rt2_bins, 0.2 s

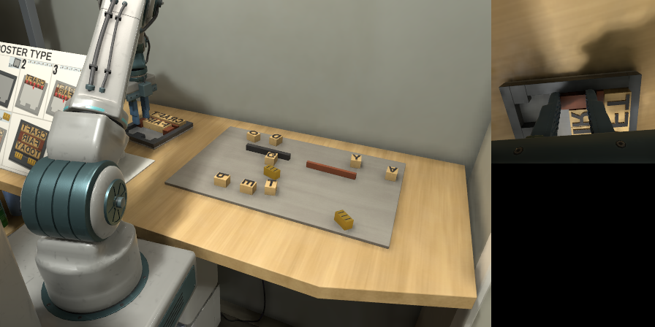R 620 235 31, 1 0 -100, 96 -27 1, 29. Base. Camera -306 -354 503, 83 24 -51, 28 -96 2

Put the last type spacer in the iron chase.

0 128 128 128 128 128 128 152 128 128 128
